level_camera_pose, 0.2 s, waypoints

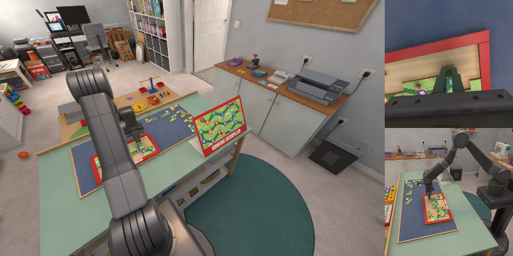R -358 728 647, 0 100 0, 88 0 48, 11. Base. Head -38 44. Camera 1538, 0 69 72, 100 0 0
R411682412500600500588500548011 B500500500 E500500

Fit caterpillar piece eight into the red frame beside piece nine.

R410683412500600500588500548000 E501500
